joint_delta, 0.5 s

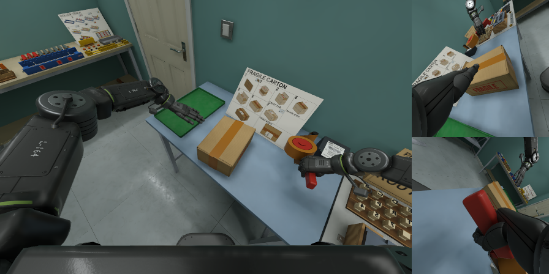R joints 34 97 -68 114 116 -34 -74, 357 -382 997, 10 -11 -99, 38 92 -6, 0, tips 13 37 102, 18 40 104, 4 34 101, -10 38 100, -22 51 92. L joints 87 23 -114 52 -32 60 93, 597 98 1029, -3 -6 -100, 8 100 -6, 25, tips 47 -88 62, 23 -121 81, 3 -129 85, -15 -120 85, -34 -103 72. Torso joints 867. Base. Head 0 52. Camera 129 -2 1530, 61 0 -79, 0 -100 0

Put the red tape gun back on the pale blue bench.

R501497496433555423382500t505530482i496475483m500497498r501494498l500497499 L500501500502500499500500t500500500i500501501m500501501r500498497l500500500 B500500500 E501500
